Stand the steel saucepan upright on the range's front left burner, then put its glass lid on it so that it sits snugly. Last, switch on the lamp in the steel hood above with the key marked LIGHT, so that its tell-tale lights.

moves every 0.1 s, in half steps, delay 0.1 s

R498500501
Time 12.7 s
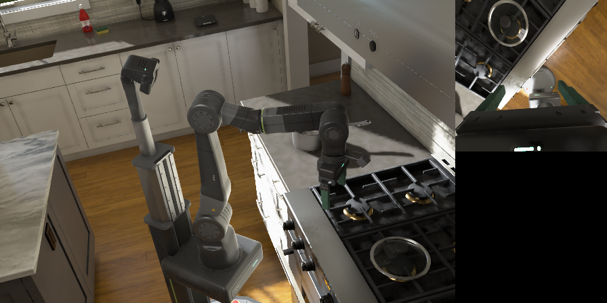C534 R543730511500600500447500415110e457668546

R497500510
R498502524
R498506551
R497512580
R493516598
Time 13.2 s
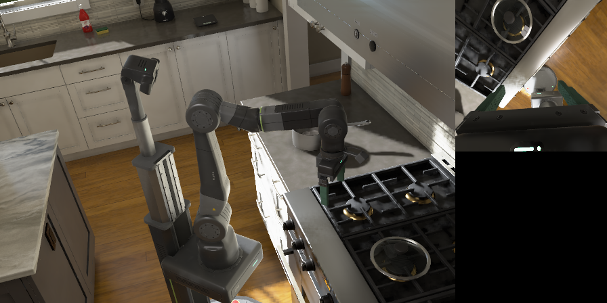C534 R543731522500600500447500415110e454667548

R495518606
R496520608
R495522611
R495524611
R497524610
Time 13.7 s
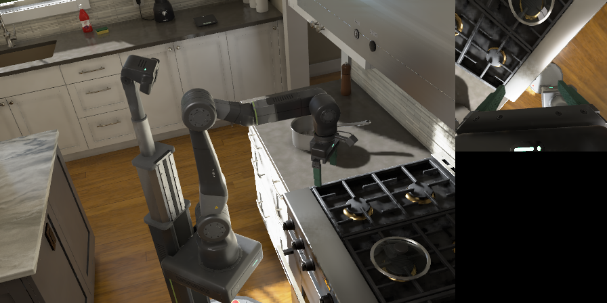C534 R542738554500600499447499415110e450667550

R496526608
R496526608
R496526608
R497528610
R496528608
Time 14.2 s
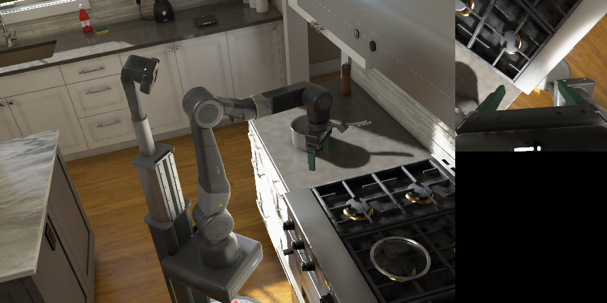C534 R542745583500600499447499415110e455668554

R496528608
R496530608
R499530608
R497530607
R496530608
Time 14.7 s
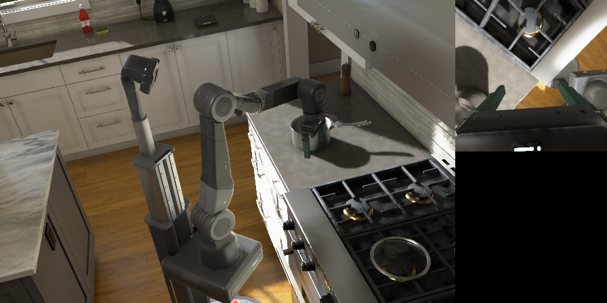C534 R541753612500600499447499415110e464670565

R496532608
R497532607
R497532607
R497532607
R496532605
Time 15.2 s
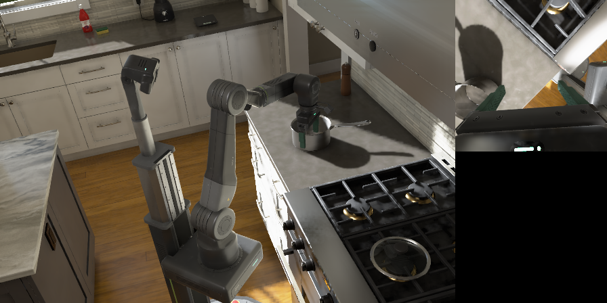C534 R541762641500600499447499415110e472676582

R496532605
R496532605
R498532604
R498532601
R497530597
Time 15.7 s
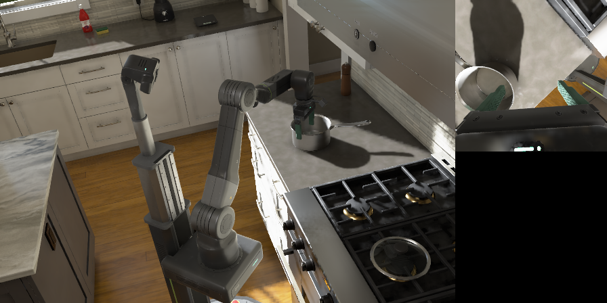C534 R540771669500600499447499415110e479687602

R497524577
R497516552
R498508527
R500502510
hold
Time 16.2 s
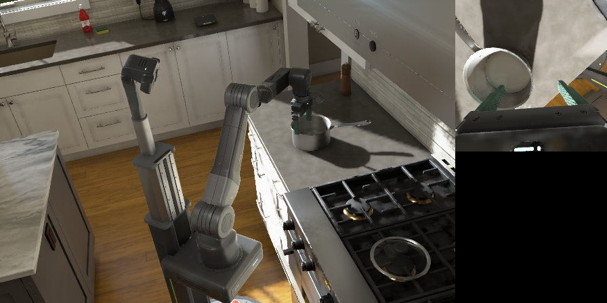C534 R540774680500600500447500415110e481694611

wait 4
R499498496
hold
R499498496
hold
hold
R498510497500500500460
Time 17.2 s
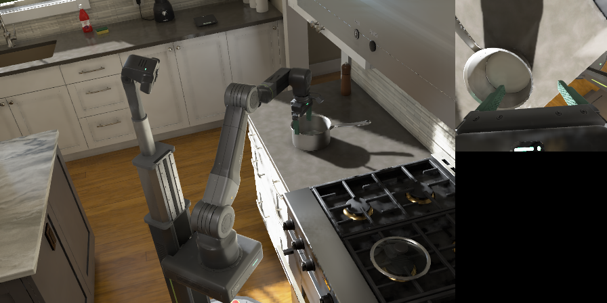C534 R540774680500600500447500415110e481694611

R498524497500500500460
R496542498500500500460
R496556498
R495564496500500500460
R498562497500500500474
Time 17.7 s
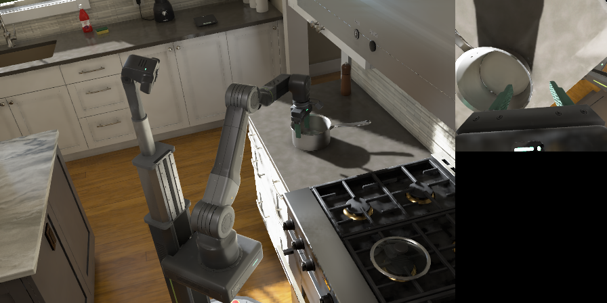C534 R539784680500600500447500415060e482696613

R500552497
R500540497
R500530497
R499524498
R500512497
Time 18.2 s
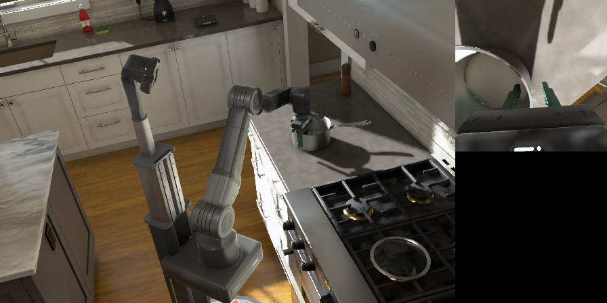C534 R539796680500600500447499415044e484699616

hold
hold
R499498498502500499460
R499498498502500499460
R499498498500500500460
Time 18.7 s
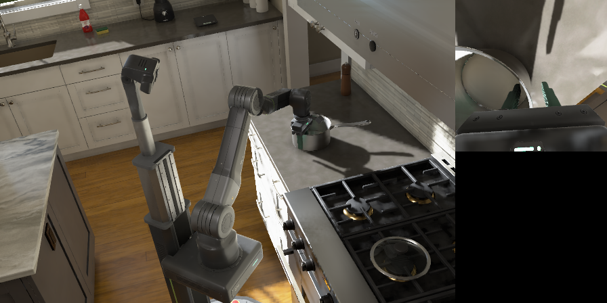C534 R539797679500600500447500415044e483699616

hold
R500500497500500500460
R500498497
hold
hold
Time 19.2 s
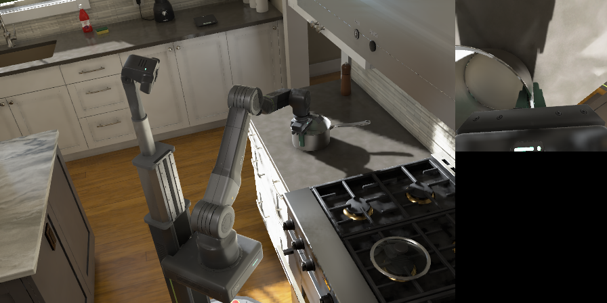C534 R539797680501600501447501415008e483699615

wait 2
R498490497
R498476497
R500460497502500499500
R503446500505500496500
R505436504508500494500
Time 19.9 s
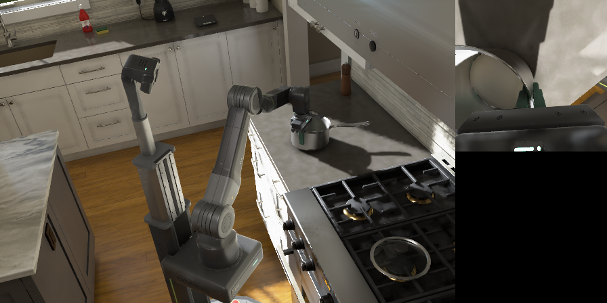C534 R539792679500600500447500415008e482697614

R502432503511500492500
R502444503510500493500
R501460502508500494500
R503480500
R502490499505500496500
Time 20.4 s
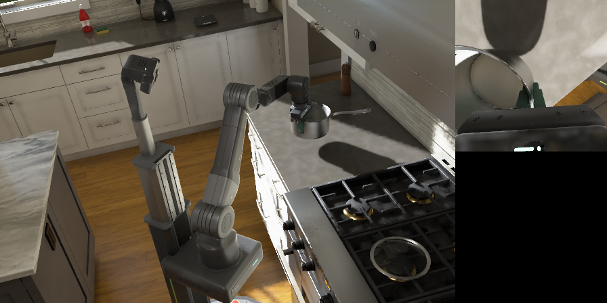C534 R539779680503600505447506416008e480693609

hold
R500494497505500496500
hold
hold
R504496485503498498500
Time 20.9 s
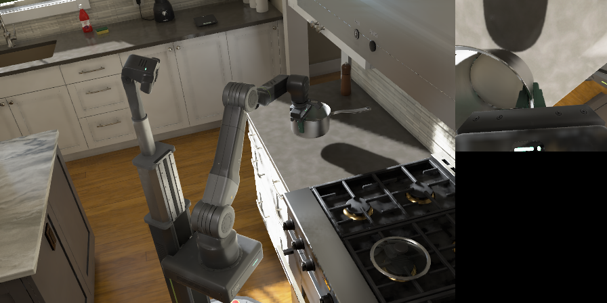C534 R539779680504600506447507416008e480692609

R509496466
R518492437504496495500
R525492416504494495500
R527492400503492498500
R530494393502492499500
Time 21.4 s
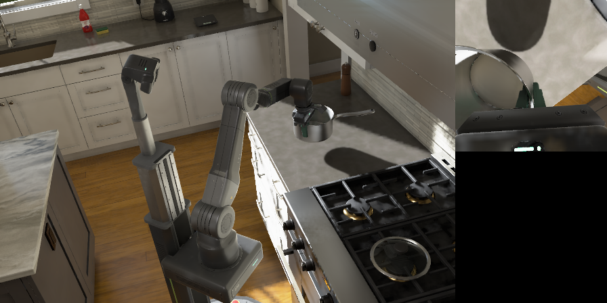C534 R544779663504600507451508413008e480685598

R530492393502492496500
R530492393502492496500
R530492393502492496500
R530494393502492499500
R530494393503492498500
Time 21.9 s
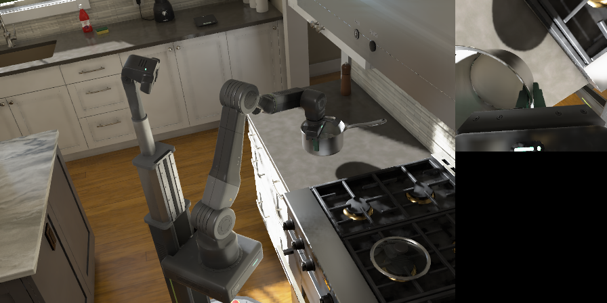C534 R551779637504600507458508410008e480679584

R530492393502492496500
R529492391502492496500
R530492393502492496500
R530492393503492498500
R528492394502492499500
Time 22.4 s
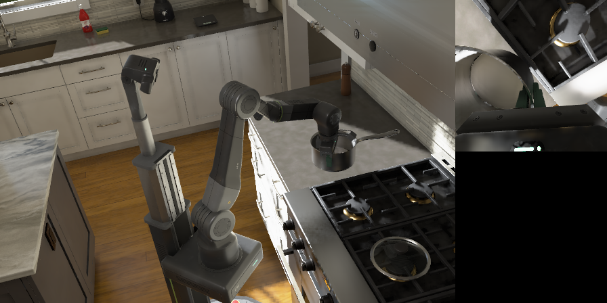C534 R559778605504600508466509406008e481675571

R530494393500492497500
R530494393502492496500
R528492394503492498500
R528492394503494498500
R527496395502494496500
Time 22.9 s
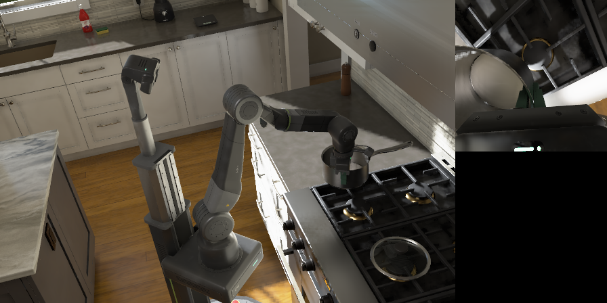C534 R566777579503600508474509404008e484675562

R526500401502492496500
R521512422
R515528446502496499500
R505538474
R500536493
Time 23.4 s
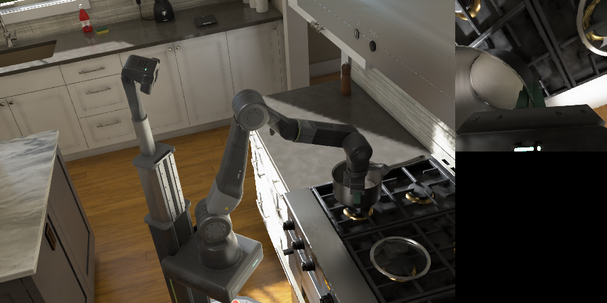C534 R572784558503600507479508403008e490677557

R497528500
R497518500
R497506500
hold
hold
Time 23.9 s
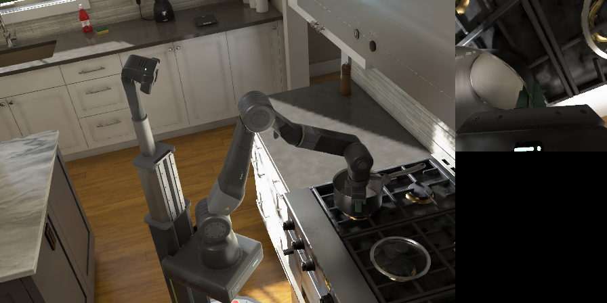C534 R572788558504600508479509403008e493678557

R497502500500500500540
R497498500500500500540
R497498500501500502540
R497498500501500502540
R497498500500500500533
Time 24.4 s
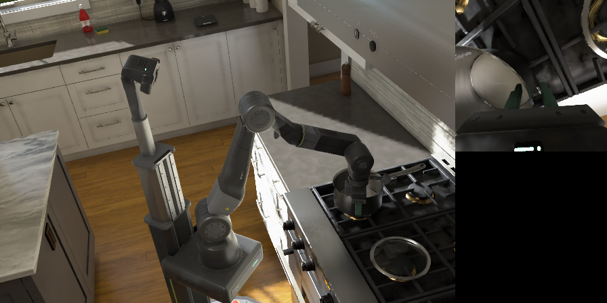C534 R572788558503600508479508403048e493679557

hold
hold
hold
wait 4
R496498501
hold
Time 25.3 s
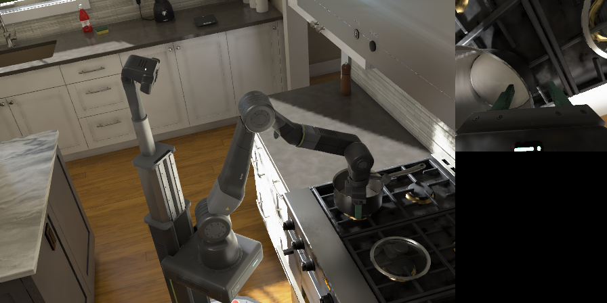C534 R572788558503600508479508403070e493678557

hold
hold
R496486498
R496468498
R496442495
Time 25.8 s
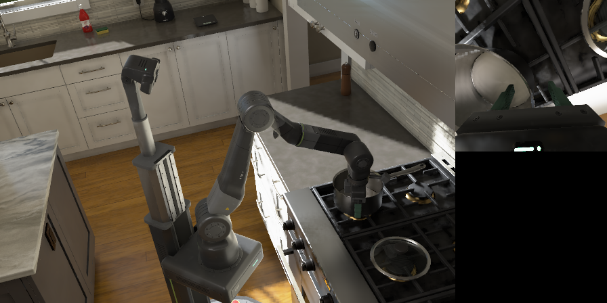C534 R572784558503600508479508403070e491677557

R496422491
R496408485
R500404477
R512424453498502501500
R528452427495504504500
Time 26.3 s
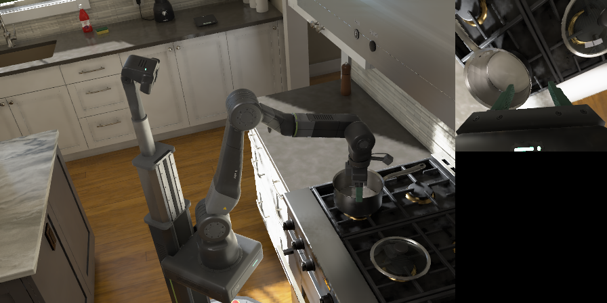C534 R572763552503600507478508403070e483674554

R537478410494504502500
R541494404494504502500
R540504403494504502500
R539514406494504502500
R539522408
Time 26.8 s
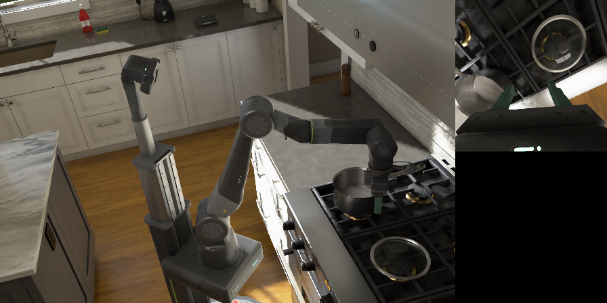C534 R583762527501600502474502403070e495679546

R537528410496502501500
R535532416
R529534428497502500500
R520526447
R512516466
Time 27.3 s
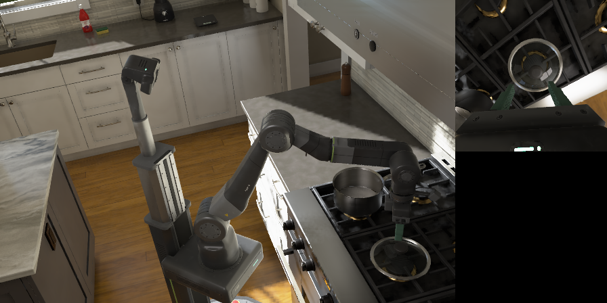C534 R592770507500600500473500404070e508688538

R504506485
R499502496
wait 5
R498498501
hold
hold
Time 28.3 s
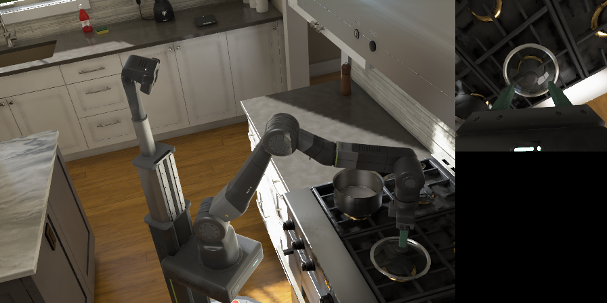C534 R593771505500600500473500404070e509689537

hold
R497508500
R497520500
R497538500
R497550500
R498550501
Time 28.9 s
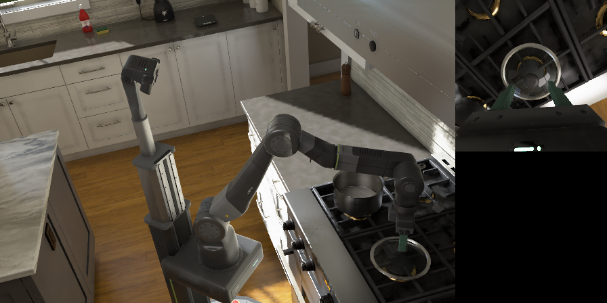C534 R593780505500600500473500404070e511690537

R497542502
R497532500
R497524500
R497512500
hold
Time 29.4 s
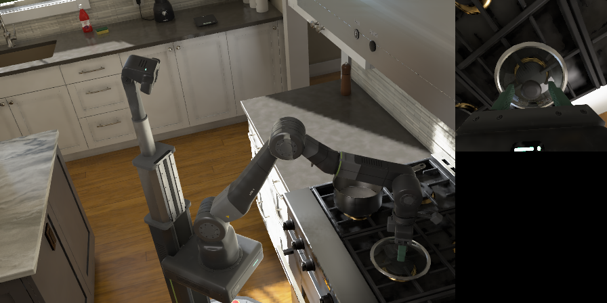C534 R593787505500600500473500404070e513692536

hold
R497498500500500500460
R497498500500500500460
R497498500500500500460
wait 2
R497498500500500500460
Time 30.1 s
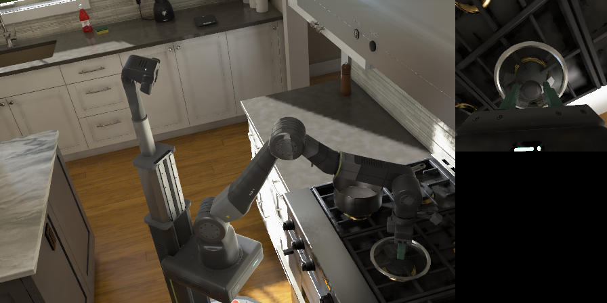C534 R593787505500600500473500404040e513692536

R497498500500500500490
R497498500500500500490
R497498500500500500490
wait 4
R500482500
R500462500
R497432500
R496408501
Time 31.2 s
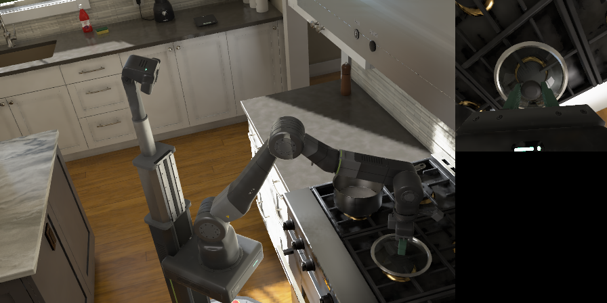C534 R593777505500600500473500404040e511690537

R496392505
R494392515
R487410542
R478434574
R473462598
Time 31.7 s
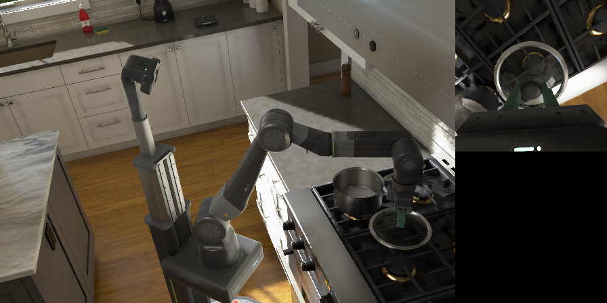C534 R590755517500600500473500404040e503684542

R470486607
R471498609
R470502607
R470502607
R469500608
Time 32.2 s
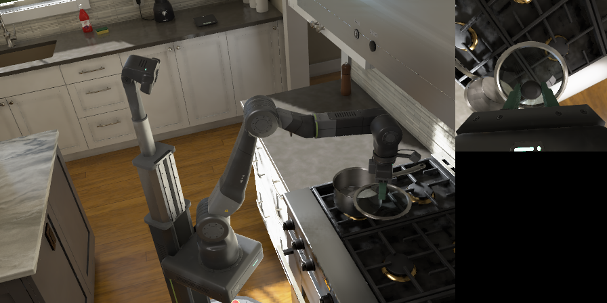C534 R583755546500600500473500404040e493678553

R469500608
R469500606
R471500602
R474502592
R480500570
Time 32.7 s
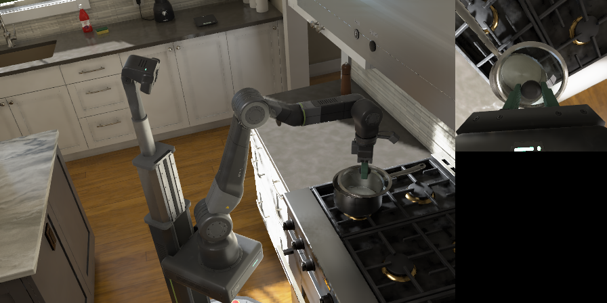C534 R577756571500600500473500404040e488677562

R486498545
R492496519
R495496504
hold
R497498500
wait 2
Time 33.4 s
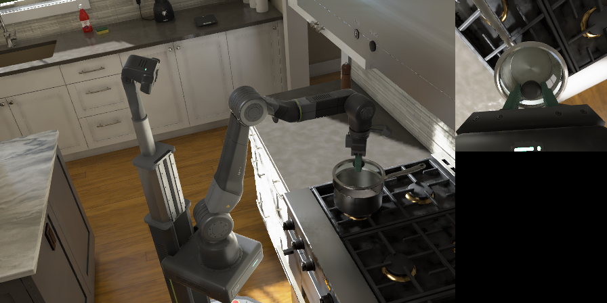C534 R576757578500600500473500404040e487676563

R499508498
R499520498
R499526498
R499526498
R496522498
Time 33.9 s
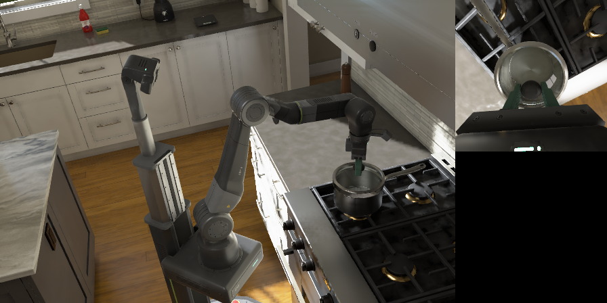C534 R576762578500600500473500404040e488677564

R496516498
R497512500
R497512500
R497506500
R497504500
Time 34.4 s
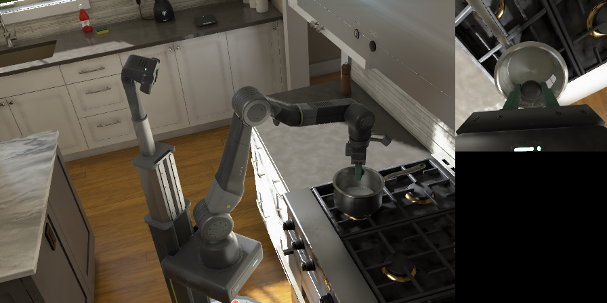C534 R576766578500600500473500404040e489677564

hold
hold
R497502500500500500524
R497498500
hold
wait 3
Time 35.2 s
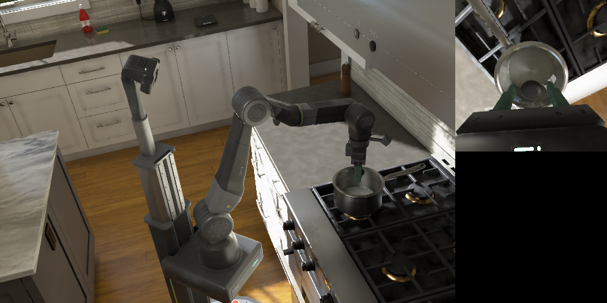C534 R576765578500600500473500404064e489677564

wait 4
R498498497
hold
hold
hold
R499484498
R498466497
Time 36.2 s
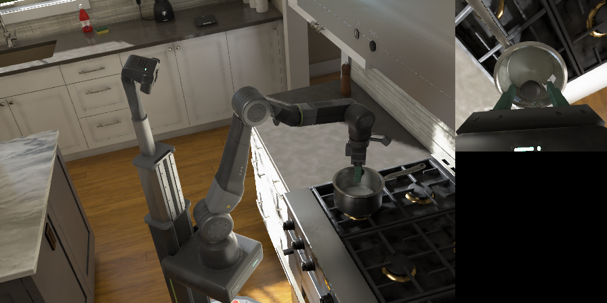C534 R576764577500600500473500404064e489677564

R494440492500500497500
R488420487501500492500
R476412471502500483500
R465416454505500476500
R457420442506502471500
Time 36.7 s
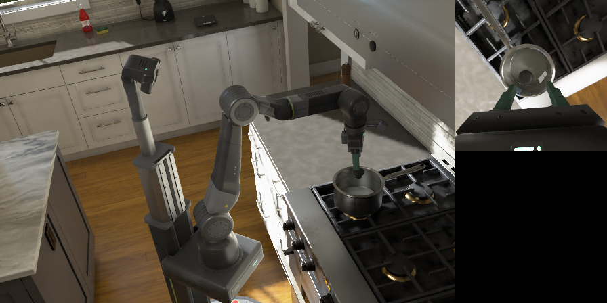C534 R572745571511599502473505404064e474671558

R454424439504502469500
R453426438504502469500
R454426439504500469500
R453426438504500469500
R453426438506502468500
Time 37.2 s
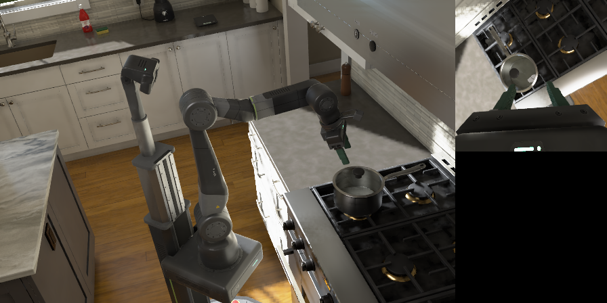C534 R559725555539592506475517405064e444667549

R456424438507502470500
R459420438504502469500
R464418439504502469500
R467416440504500469500
R474414439504500469500
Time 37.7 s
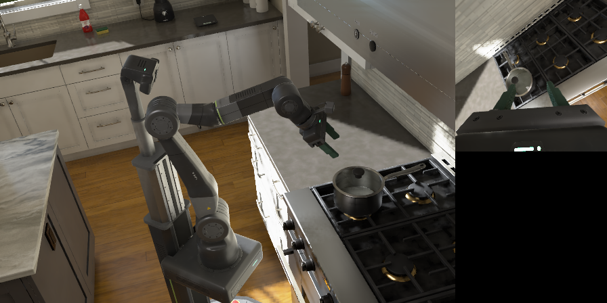C534 R548701537566574510482529406064e421670549

R477410440504502469500
R483408440504502469500
R487406440506502468460
R491406442506502468460
R494404442504502469460
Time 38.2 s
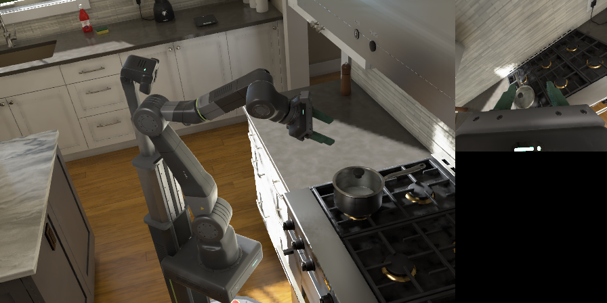C534 R543676522585551512490538408059e416672559

R497402442504502469500
R500402443506502471460
R502402443506500471474
R505402444504500469500
R506400445506502468500
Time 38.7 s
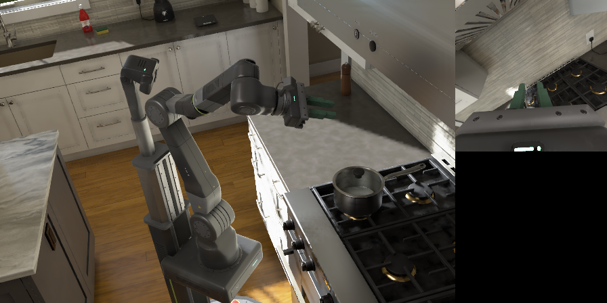C534 R543650507596526513501543410016e427670564

R508400447507502470500
R510400447506500471500
R512400446506500471500
R513400448506502471500
R514400449506502471500
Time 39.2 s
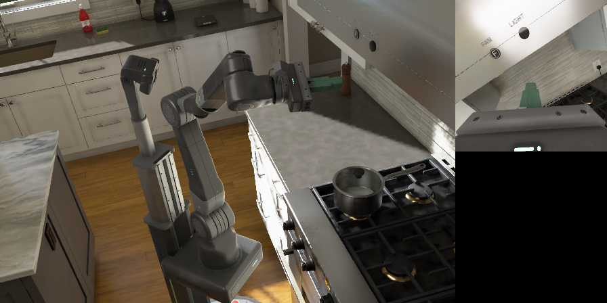C534 R545625494599502513511545411000e440667555

R514404452504502472500
R512414456505500474500
R510434467506500481500
R507458480503500488500
R504480492
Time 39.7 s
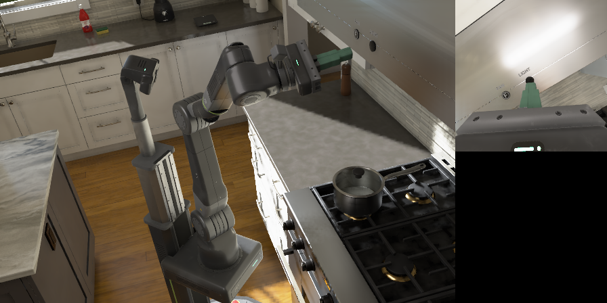C534 R548605483598482512519545413000e449667544

R502494499
hold
hold
R500500503
hold
R501500504
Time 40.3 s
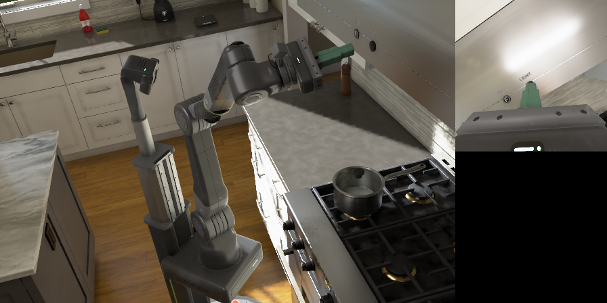C534 R548605483598482512519545413000e449667543

R502502506
hold
hold
R500498500
hold
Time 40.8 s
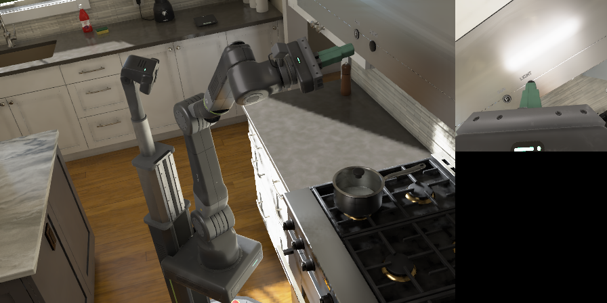C534 R548605484598482512519545413000e449667544

R510500503
R522500509
R534498512
R540498513
R536498511
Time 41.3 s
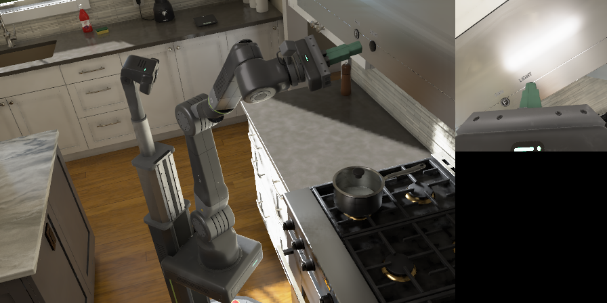C534 R555605485598482512519545413000e451667542

R526498508
R518500507
R515500506
R509500506
R508500504
